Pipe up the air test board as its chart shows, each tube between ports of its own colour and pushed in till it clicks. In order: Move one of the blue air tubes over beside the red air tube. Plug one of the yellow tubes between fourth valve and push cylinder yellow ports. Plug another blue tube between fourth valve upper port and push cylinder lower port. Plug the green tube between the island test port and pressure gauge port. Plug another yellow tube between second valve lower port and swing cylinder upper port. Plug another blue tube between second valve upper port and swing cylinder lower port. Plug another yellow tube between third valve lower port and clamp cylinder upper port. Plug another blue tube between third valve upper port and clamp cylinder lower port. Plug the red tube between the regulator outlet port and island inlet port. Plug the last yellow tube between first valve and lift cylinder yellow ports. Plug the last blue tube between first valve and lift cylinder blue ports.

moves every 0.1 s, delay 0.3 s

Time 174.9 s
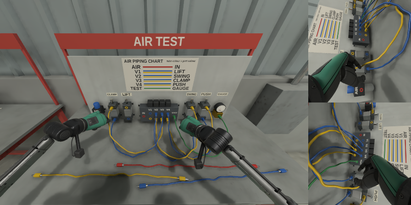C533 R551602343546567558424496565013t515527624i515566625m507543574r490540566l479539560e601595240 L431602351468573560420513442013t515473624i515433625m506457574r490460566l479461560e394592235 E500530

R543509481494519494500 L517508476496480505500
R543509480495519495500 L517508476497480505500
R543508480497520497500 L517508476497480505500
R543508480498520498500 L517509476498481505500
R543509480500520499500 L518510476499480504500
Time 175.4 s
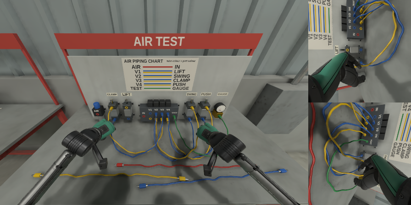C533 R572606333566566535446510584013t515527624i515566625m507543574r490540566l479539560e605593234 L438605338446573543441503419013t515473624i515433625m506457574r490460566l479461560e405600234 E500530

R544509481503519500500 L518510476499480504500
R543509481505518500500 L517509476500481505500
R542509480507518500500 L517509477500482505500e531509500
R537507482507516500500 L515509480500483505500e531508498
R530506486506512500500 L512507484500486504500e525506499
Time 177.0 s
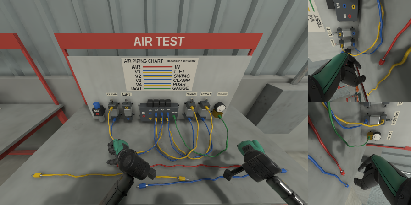C533 R612614312576564498503500600013t515527624i515566625m507543574r490540566l479539560e605590210 L452613314423564500500500400013t515473624i515433625m506457574r490460566l479461560e434611234 E500530

hold
hold
hold
hold
hold
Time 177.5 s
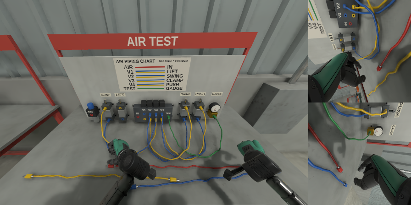C533 R612614312576565498503500600013t515527624i515566625m507543574r490540566l479539560e604589210 L452613314423563500499500400013t515473624i515433625m506457574r490460566l479461560e432611234 E500530

hold
hold
hold
hold
hold
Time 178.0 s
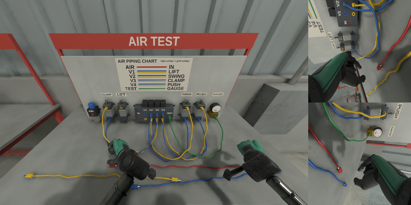C533 R612614312576565498503500600013t515527624i515566625m507543574r490540566l479539560e605590210 L452613314423564500499500400013t515473624i515433625m506457574r490460566l479461560e433611234 E500530

R501501500 L501500500
R503506499 L502503500
R503510498 L503506501
R501510499 L502506501
R500507500 L500504500
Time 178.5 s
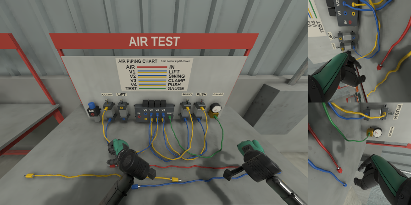C533 R612614312576564498503500600013t515527624i515566625m507543574r490540566l479539560e605590210 L452613314423564500500500400013t515473624i515433625m506457574r490460566l479461560e434611234 E500530

L500503500
R500501500 L500501500
hold
hold
hold
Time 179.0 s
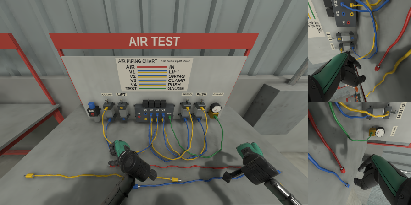C533 R613618312576564498503500600013t515527624i515566625m507543574r490540566l479539560e605590209 L453616314423564500500500400013t515473624i515433625m506457574r490460566l479461560e434611234 E500530

R500513500500501500500 L497514502500500499500
R500526500 L495528504
R499531500 L496535504
R499528500t500502500i500497500 L498532502t500497500i500503500
R500523500t500504500i501495500 L500526500t500495500i500505500
R500516500t500504500i501494500 L500518500t500495500
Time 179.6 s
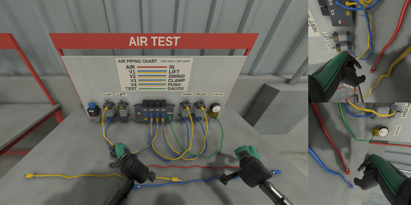C533 R613625312576564497504500600013t515527624i515566625m507543574r490540566l479539560e603591209 L452623315423564500500500400013t515473624i515433625m506457574r490460566l479461560e433611232 E500530

R500508500t500504500i501494500 L500509500t500495500i501505500
Rt500504500i500495500 Lt500495500i501505500
Ri500494500 Lt500495500i501505500
Rt500504500i501493499 Lt500499499i500502499
Rt500504499i501494498 Lt501492497i502509497m500500499r500500499l500500499
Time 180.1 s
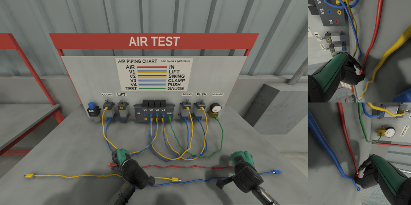C533 R613633312577564497504500600005t515532624i516561626m507543574r490540566l479539560e601593208 L452633316423564500500500400004t515467625i515439626m506457574r490460566l479461560e432611229 E500530

Rt501511497i502487495m500500498r500501498l500500498 Lt502485495i503516494m500500497r500500497l500500497
R500499499t502518493i504480491m500500497r500500497l500500497 L500498500
R499489500499499500500t502519493m500500497r500500497 L501491502499502500500t502484495i503517494m500500497r500500497l501500497
R497477502498498500500t502517494i503482493m500500497r500500497l501500497e510493505 L502481504498504500500t501487495i502515494m500500497r500500497l501499498
R495463505495495500500t502515495i500485494m500500497r500500497 L503470507496507501500t500493498i500509497m500500497l501499498
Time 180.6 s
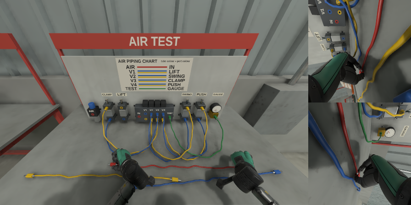C533 R613633312576564497504500600002t515534624i516557626m507543572r490540564l479539558e601593208 L451633316423564500499500400001t515464624i516441626m507457572r490460564l479461557e432611229 E500530

R492454507492491500500t502509498i499491497m500500497r500500497l501501498 L502462510495510501500t501493498m500500497r500500497l500500498
R485451510491489499500t502510497i500490496m500500497r500500497l500500498 L498459513494512500500m500500497l500500498e494497520
R477454514491488499500t503512496i502488496m500500497l500500498 L493459515494513500500t501491497m500500497r500499497l500500498
R469460519491488499500t502515495i502486495m500500497r500501497l500500498 L488462517495513501500t501489497i502510497m500500497l500499498
R464466523491488498500t503517494i503484494m500500497l500501498 L483466518497514501500t501487496i502512496m500500497r500499498l500499498
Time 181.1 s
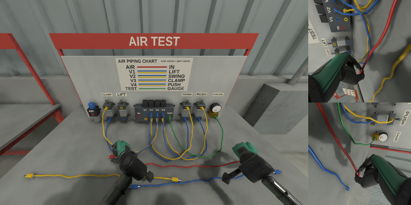C533 R609615315577564500492509599002t515533624i516557626m507544567r490540560l479540554e608588214 L452617320423564507485493401002t515465624i516441625m507456568r490460560l479460554e431611235 E500530

R460471524493487498500t502518494i503481493m500501498 L480470519498514501500t501485495i502514495r500499498
R458476524495486499500t502519493i504479491m500501498r499501499l500501499 L479473519499514500500t502484494i503517493m500499498l500499499
R455480523496486499500l500501499 L479476518500514500500t502482494i503519493r500499499
R453482522498486500500r500502499 L478478516502515499500t502482493i503519492r499498499
R451484520500485501500t502517494i503483493 L478482515503514498500
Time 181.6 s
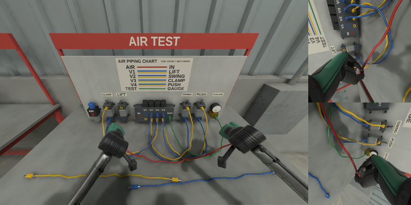C533 R592598325578562509472522593002t516534624i516557626m507544564r490541557l479541552e610588233 L445602329425564520464487408001t515464624i516441625m507456564r490459557l478459551e426608242 E500530

R450487518501485501500t502519493i504481492 L478485514504513497500
R449489516503485502500t502520493i504480492 L478487514505513497500
R449491515504485503500 L478488513505513496500
R448492514505486504500i496479490 L478490512505513495500
R448493513505486505500t507517494i492480490 L478492511505513495500
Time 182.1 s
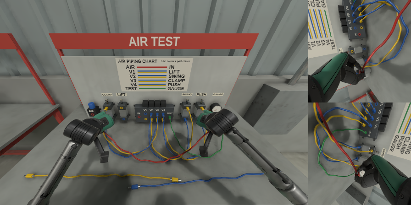C533 R566590337573562527449524582002t516534624i521557626m507545563r490543556l478541551e600591254 L434592338435564540442491419001t515464624i516441625m507455563r490457556l478458551e415604243 E500530

R447495511505486506500t511516494i494479490 L478494511505513495500
R447496510505486506500t514517494i498480491 L479495510505513495500
R447497510505486506500 L479495510505513495500
R447497510504486506500i503482493 L478495510504513495500t502484494i503516494
R448497510504486506500t502521492 L478496510503514496500t501486495i502514495
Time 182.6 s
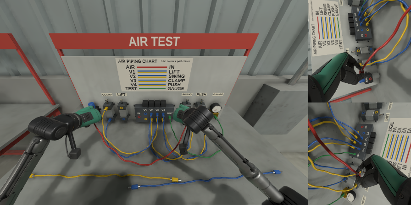C533 R538586345559564550428513568001t511535624i518556626m507545563r490543556l478541551e588593265 L424587346452565560424503435001t515465624i516441625m507455563r490457556l478458551e405600237 E500530

R447497510504486506500 L478496510502514497500t502484494i503516494
R447498511503486506500t497519493i504481492 L478497510501514497500t502482494i503518493
R448498510502486506500 L478497511500514498500t502481493
R448498510502485505500t496518493 L478496511500514500500
R448499511501484503500i501479490e483488518 L477497511500515502500
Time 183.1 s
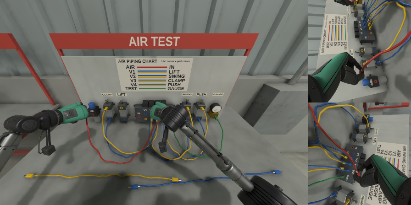C533 R509584351538564566413502549001t523535624i516557626m507545563r490543556l478541551e576595272 L413585351473564572411512456001t515465624i516441625m507455563r490457556l478458551e396593234 E500530

R450505513500484501500e488481522 L474502512499514503500
R456513516500485500500e495477523 L473509515499514504500
R472527522500485500500t502519493i503480492e503483515 L480520522499513506500t502484495i503516494
R490538529499485499500e507491506 L491529528500513506500t502482494i503518493
R501541529499487499500e507496502 L498530528500511506500t502481493
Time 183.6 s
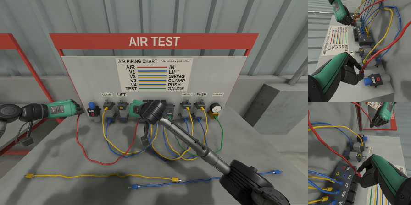C533 R479586358515564575402498521002t517534624i516557625m507545563r490543556l478541551e564587283 L399585359492564576402509483001t515465624i516441625m507455563r490457556l478458551e390585244 E500530

R504537525499489500500 L501527524500509505500
R504529518500493500500 L501522517t503481493
R502520513 L500515512500501502500
R501512506t501517494i503483493 L500508506500500501500t502484495i503516494
Rt500511497i502489496m500501500 Lt502490497i502510497
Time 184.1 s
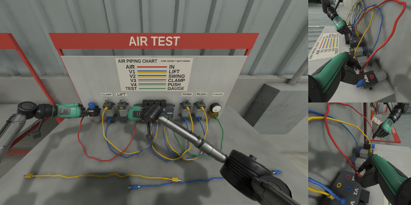C533 R475604371501564577400500501002t517534624i516557626m507545563r490543556l478541551e566583285 L397600371501564577400501500001t515464624i516441625m507455563r490457556l478458551e394582259 E500530

Rt500508498i501491497 Lt501492498i501508498
L500499499
Rt500509497 Li501509497
Rt500510497
hold
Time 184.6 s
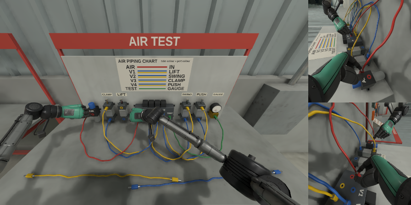C533 R476607373500564577400500500003t517533624i516558626m507545562r490543556l478541551e565584286 L397602373500564577400500500002t515465624i516440626m507455563r490457556l478458551e395582261 E500530

hold
hold
hold
L501499500
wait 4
R498508503493499500500t499510497 L499508502496500500500
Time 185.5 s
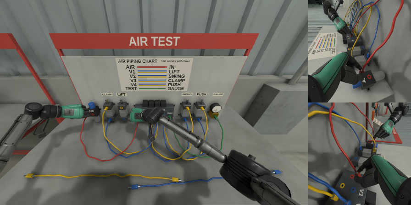C533 R476607373500564577400500500003t517533624i516558626m507545562r490543556l478541551e565584285 L397602373500564577400500500002t515465624i516441625m507455563r490457556l478458551e395582260 E500530

R497515505487498500500 L497516504493500500500
R496517507486498500500i502489497 L496518506492500500500
R497515507488498500500t500512496i502487496 L497516505493500500500
R498510507492498500500t500509497i502490497 L498511504495499500500t501490497i502510497
R499506506495499500500 L499507503t501491497i502509497
R500502505497500500500 L499502503499500500500
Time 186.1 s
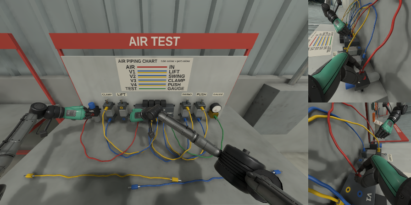C533 R474614374498577564400500498003t516534624i516558626m507545562r490543556l478541551e560580289 L396609374500572570400500500002t515465624i516441625m507455563r490457556l478458551e397579266 E500530

R500500504 L500501504i501509497
R500500505 L500500505
R500500506 L500499507
R500499505 L500499508
R501499504 L500499508
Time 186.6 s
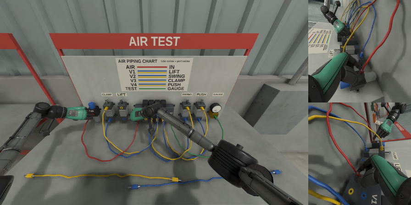C533 R474616377498580560400500497003t516533624i516558626m507545563r490543556l478541551e556577291 L395611377500573568400500500002t515465624i516441625m507455563r490457556l478458551e398578269 E500530

R501499503 L501500505500500501500
R500498504 L500499503t500490497i502510497
R500499505t499512497i501488496 Lt500488496i502512496
R501499505t500514496i502486495 Lt500486495i502514495
Rt499515495i502484494 Lt500484494i502516493
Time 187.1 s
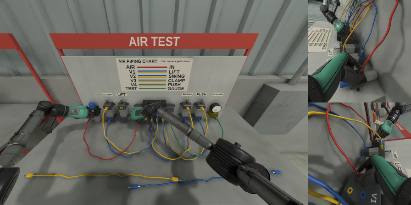C533 R474615379498580560400500497003t516534624i516558626m507545563r490543556l478541551e555576292 L395611380500573568400500500002t516465624i516441625m507455563r490457556l478458551e400576273 E500530

Rt499517494i503482493 Lt500482494i502518493
Rt500519493i503480492 Lt500481493i503519492
Rt501520493
Rt501523491i505476489 L500500503t500478491i504522490
R501501504503500500500t502530486i506470484 L499500506501500500500t501471487i505529486
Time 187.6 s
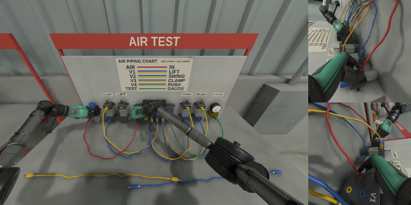C533 R474615380498580560400500497002t516534624i516557626m507545563r490543556l478541551e554576292 L395611379500574568400499500001t517464624i516441625m507455563r490457556l478458551e400576273 E500530

R501502507506500501500t502531486i506469484 L499500509502500500500t501470486i504529485
R502503508508500501500 L500501510503500500500t502470486i503530485
R503502509509500500500 L499501510504499500500t502471486
R504502511508500500500 L498502512504499500500i505530485
R504503512507500500500t500530486 L498502513503500500500t502472487
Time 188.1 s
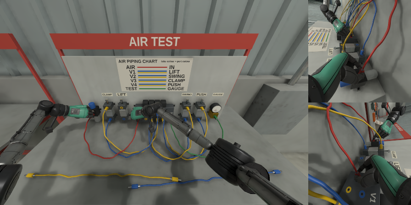C533 R474615381497577564400499496002t518535624i517557626m507545563r490543556l478541551e555577292 L395611381500573569400500500000t516464624i517441625m507455563r490457556l478458551e400575275 E500530

R503503513505500500500 L499502513
R502503512 L499502512
R502501512501501500500 L499501512
R502501513 L499501513
hold
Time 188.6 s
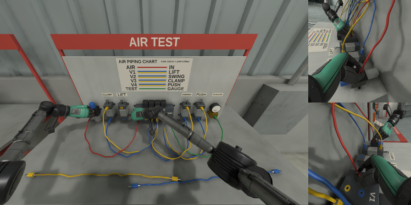C533 R474616384496570571400499496001t518535624i517557626m507546563r490543556l478541551e556579291 L395611384501570571400500501000t517463623i516441625m507455563r490457556l478458551e401574278 E500530

Rt501530486i505468483
hold
hold
R501502505t500516494i502483493 L499502505t500485495i503516494
R500502499t499500500i500499500 L500502500t499500500i500501500
R500502499t500499500i500501500 L501502499t500501500i500499500
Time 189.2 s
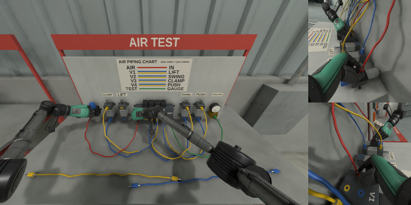C533 R474615384497570571400499496001t519535624i517557626m507546563r490543556l478541551e556579292 L395611384500570571400500501000t519463623i516441625m507455563r490457556l478458551e402574279 E500530

Rt500499500i500501500 Lt500501500i499499500
R501501500t500499500i500501500 Lt500501500i499498500
Rt500498500i500502500 Lt500502500i499498500
Rt499492500i499508499m500498503r500499504l500500502 Lt499506500i499495500m500501504r500502504l501502502
Rt498493500i499507499m500499503l500499503 L500499500t498507500i499496500r500501503l500501503
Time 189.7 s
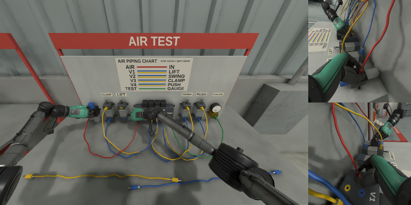C533 R474616382497569572400499496005t518533624i517560626m507546563r490543556l478541551e557580289 L395611382500570572400500500004t518466624i516439626m507455563r490457556l478458551e401576273 E500530

Rt498497500i499504499m500499506r500498507l501498506 Lt498505500m500502505r500502507l501502506
Rm499500506 Lt498502500m500500506r500500504l500501504
R500493497m499500506r499501503l500500503 L500496498r500500504
R500480492t499501500i499500500m500500505r500500502l500500502 L500489495m499499504r500500502l500500502
R500470484500502501500r500500502l500500502 L500481492r500500502
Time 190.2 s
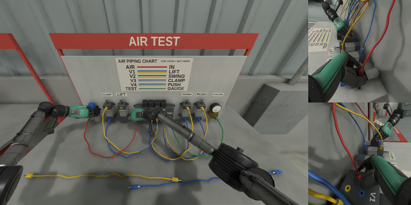C533 R474616382497569572400499497014t516526624i516567625m507544568r490541562l479540556e557580289 L395611382500570572400500500012t516473624i515434626m507457568r490459561l478460556e401576274 E500530

R500467475500507503500m500500502r500499502 L499477489m500500502l501500502
R502473468501512506500 L500478487499497500500m500500502r500500501
R504482464501515507500 L500482484497493500500r500501501
R511492464501517508500 L501486482496488500500
R520498468502518508500 L501490480495485499500r500501501
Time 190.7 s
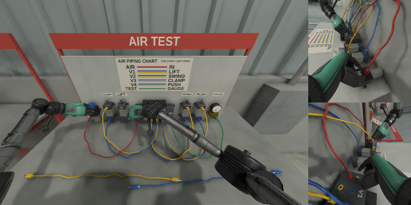C533 R474604374499569572400496503013t515528624i515567625m506544574r490541565l478540559e562581288 L395603378499570572400500500013t515473624i515433626m506457573r490459565l478461559e398577270 E500530

R527503472503518508500 L502494478494484499500
R531505475503518507500 L503496477494483499500
R532506476503518506500 L503499477495482499500
R532507477504519505500 L503502478496482498500
R532508479504519504500 L503504478496482498500
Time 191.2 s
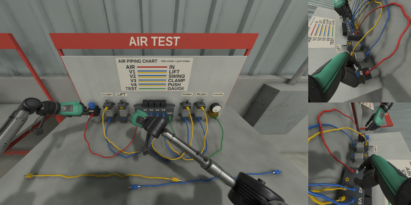C533 R484601357511568573407481532013t515528624i515567625m506544574r490541566l478540559e569595274 L395598368483575563403499476013t515473624i515433626m506457574r490460566l479461559e392580257 E500530

R532509480503519503500 L503505478496482498500
R533509480502520501500 L503506478497482499500
R533509480502520500500 L503507479498482499500
R533509481502520499500 L504507479499482500500
R534509482500520498500 L504508479500482500500
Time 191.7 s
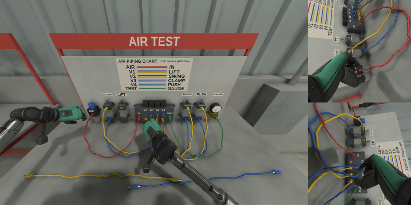C533 R502605346529565570424471559013t515528624i515567625m506544574r490541566l478540559e574605255 L396600356467580550416499446013t515473624i515433626m506457574r490460566l479461559e388582243 E500530

R534509483499520498500 L504508479501482501500
R533509483498520497500 L504508479501482502500
R533510483497519496500 L504509479501482503500
R534510483495519496500 L504509480502482504500
R534509483494519496500 L504509480502482505500
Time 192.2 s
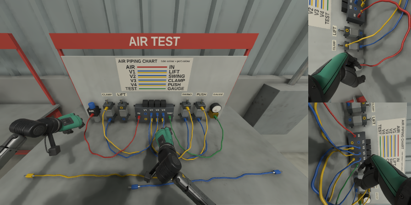C533 R521610336552564556449471581013t515528624i515567625m506544574r490541566l478540559e574609242 L397604344452580537438499422013t515473624i515433626m506457574r490460566l479461559e390587231 E500530

R534509483493519496500 L505509479502482505500
R534509484492518497500e497501495 L505509479502482506500
R534509484492518497500 L504510480501483506500
R535509484491518497500 L504510480501483507500
R535509484491518498500 L504510480501483507500
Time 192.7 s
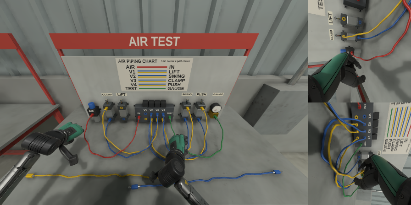C533 R539614326570565529478482596013t515528624i515567625m506544574r490541566l478540559e572610235 L398608333437575522467500406013t515473624i515433626m506457574r490460566l479461559e398595223 E500530

R531508486491516499500 L504508482501485507500
R526507488492513499500e489503491 L504506485500487506500
R518505492495509499500e487503491 L503505490500491505500
Re492501495
R501500500499501500500
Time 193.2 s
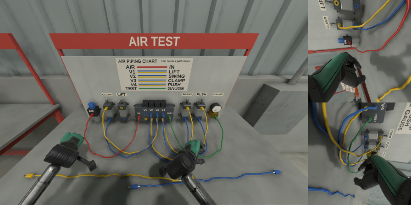C533 R558619316576565495509498600013t515528624i515567625m506544574r490541566l478540559e570611231 L400613321425566502497500400013t515473624i515433626m506457574r490460566l479461559e408602219 E500530

R500500500
L500500500
hold
hold
R500500501
hold
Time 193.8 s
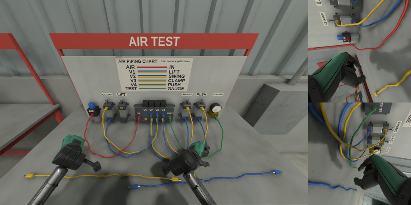C533 R560620315576565490513500599013t515528624i515567625m506544574r490541566l478540559e568611229 L400613320423564500501500400013t515473624i515433626m506457574r490460566l479461559e409602219 E500530

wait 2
B499502500
B497508500
B494516500
B490525500
R497498499 B487532500
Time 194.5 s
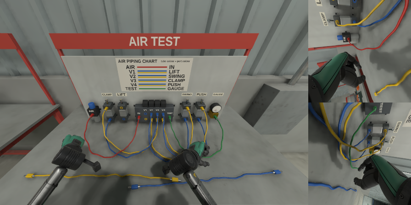C533 R560620315576565490513500599013t515528624i515567625m506544574r490541566l478540559e568611229 L400613320423564500501500400013t515473624i515433626m506457574r490460566l479461559e409602219 E500530

B485538500
B484541500
B483542499
B484540499
B485537500
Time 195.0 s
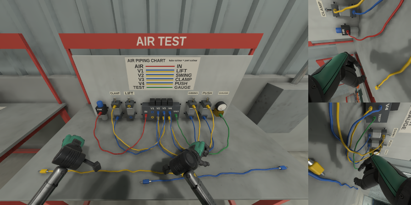C533 R560620315576565490513500599013t515528624i515567625m506544574r490541566l478540559e566611229 L400613320423564500501500400013t515473624i515433626m506457574r490460566l479461559e407602219 E500530

B487532500
B490526500
B493518500
B497509500
hold
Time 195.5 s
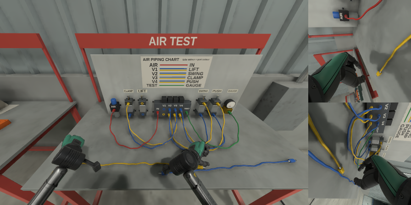C533 R560620315576564490513500599013t515528624i515567625m506544574r490541566l478540559e569611230 L400613320423564500501500400013t515473624i515433626m506457574r490460566l479461559e410602220 E500530

hold
hold
hold
hold
R498503499 L498510498
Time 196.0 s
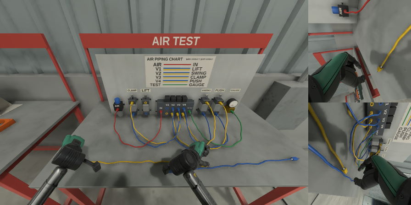C533 R560620315576565490513500599013t515528624i515567625m506544574r490541566l478540559e568611229 L400613320423564500501500400013t515473624i515433626m506457574r490460566l479461559e409602219 E500530

R499508498 L498519498
R499510498 L499523498
R499509499 L499521499
R499507499 L499517499
R500505500 L500511500
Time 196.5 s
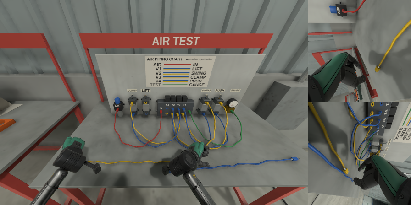C533 R560621315576565490513500599013t515528624i515567625m506544574r490541566l478540559e568611229 L400617319423564500501500400013t515473624i515433626m506457574r490460566l479461559e409602217 E500530

R500503500 L500505500500500499500
hold
L500500500
R500499500
hold
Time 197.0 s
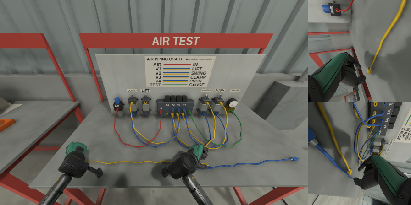C533 R560625314576565490513500599013t515528624i515567625m506544574r490541566l478540559e568611228 L399625319423564500501500400013t515473624i515433626m506457574r490460566l479461559e410602215 E500530

R500499500500500499500
hold
R500500500
R500501500 L500500500
R501504502494500501500 L500504501
R501509503488500502500 L501509502
R501512504487501502500 L501513502
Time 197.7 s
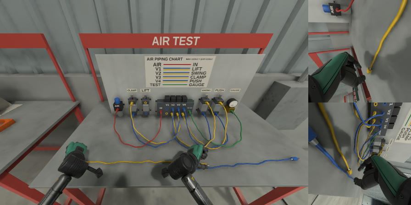C533 R559625314576564490513500599013t515528624i515567625m506544574r490541566l478540559e568611228 L399625319424565500501500400013t515473624i515433626m506457574r490460566l479461559e410602215 E500530

R501513503489501501500t500502500i500498500 L500514501t499498500i500504499
R501513502493500501500t500504500i501495500 L500513500t500496501i501507500
R500512500i500495500 L500512500t500496500
R500507499t499504500i500495500 Lt500496500i500505500
Ri500495500 Lt500495500i500506500
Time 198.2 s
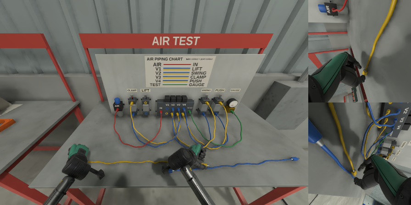C533 R560630315575563478513518597012t515529624i515566625m506544574r490541566l478540559e565612232 L399631320424565499501500400011t515472624i515435625m506457574r490460566l479461559e411603215 E500530

Rt500503500i501495500 Li501506500
Rt500504500i500499500 Lt500499499i500503499
Rt501506498i501494498 Lt501492497i502509496m500500499r500500499l500500499
Rt501513496i502486495m500500497r500500497l501500498 Lt502484494i503516493m500500497r500500497l500500497
R500498500t502519493i503480492 L500499500t501487496i502512495l501500497
